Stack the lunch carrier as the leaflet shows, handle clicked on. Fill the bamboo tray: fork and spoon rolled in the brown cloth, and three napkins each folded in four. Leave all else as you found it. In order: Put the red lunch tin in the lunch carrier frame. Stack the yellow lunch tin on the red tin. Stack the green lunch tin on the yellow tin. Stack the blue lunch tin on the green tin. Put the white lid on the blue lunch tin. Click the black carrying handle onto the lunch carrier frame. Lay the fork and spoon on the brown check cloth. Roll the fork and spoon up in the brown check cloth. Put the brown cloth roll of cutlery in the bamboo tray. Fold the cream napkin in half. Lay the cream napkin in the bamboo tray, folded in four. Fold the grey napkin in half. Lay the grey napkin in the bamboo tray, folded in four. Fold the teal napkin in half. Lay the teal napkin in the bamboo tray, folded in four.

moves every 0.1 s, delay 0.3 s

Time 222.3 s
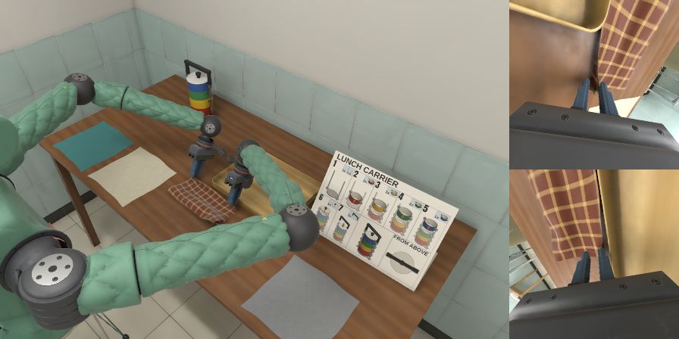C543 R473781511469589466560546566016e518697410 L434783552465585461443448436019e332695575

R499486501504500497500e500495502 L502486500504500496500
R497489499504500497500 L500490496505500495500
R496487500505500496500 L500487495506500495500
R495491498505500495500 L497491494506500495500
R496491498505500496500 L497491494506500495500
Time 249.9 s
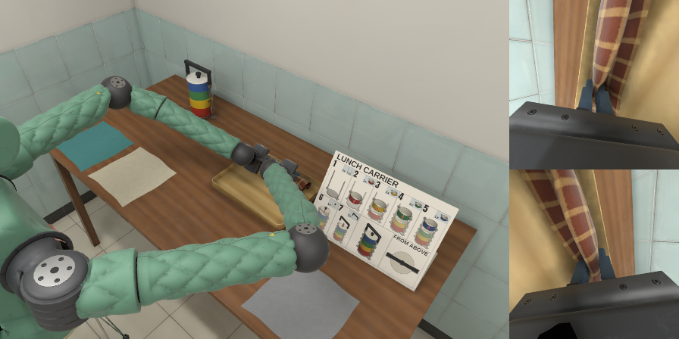C543 R537783546549568555547426549018e522699397 L510783569549568555453573451008e370690560

hold
hold
R497499499500500499512 L499498499500500500514
hold
R498498500500499500500
L499498500
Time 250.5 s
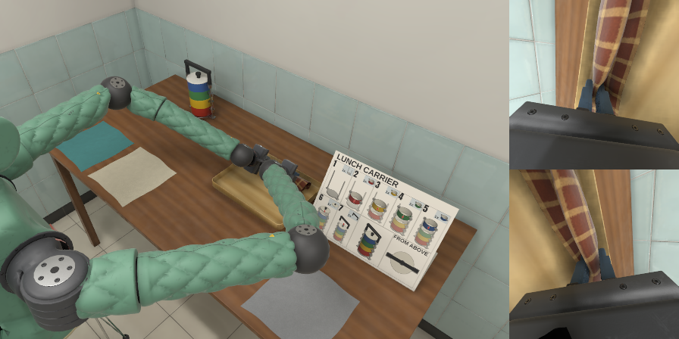C543 R537783546549567556547426548018e522700397 L510783569549567555453574452008e370690560

hold
hold
hold
hold
R498499500 L498499500
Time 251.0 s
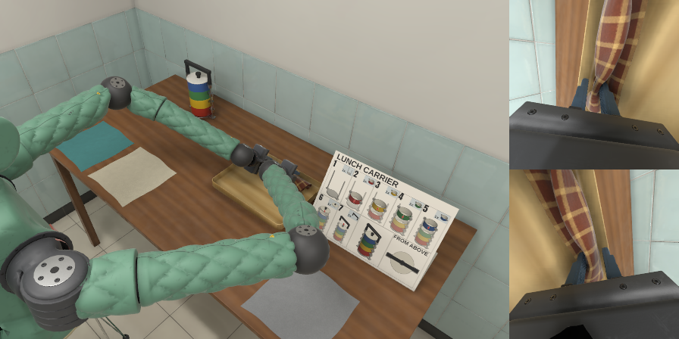C543 R536783546549567556547426548030e522700397 L510783569549567555453574452022e370690560

L497498501
R498498500
hold
L499499499
hold
R498497499 L498497499
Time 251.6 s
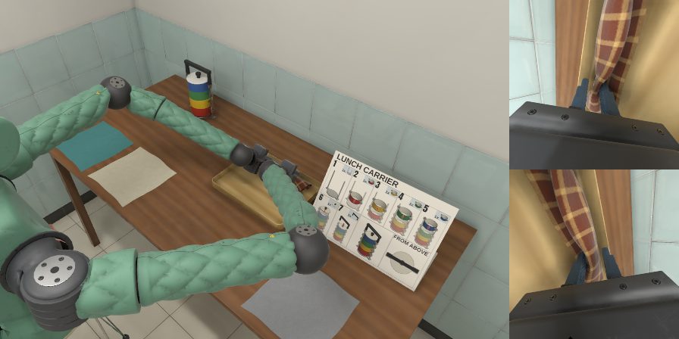C543 R536783546549567556546426548030e522700397 L510783570549567555453574452022e370690560

R497495497 L496495498
R495493495 L495493496
R493492494 L494491494
R492490493 L492489492
R491487491 L491488491
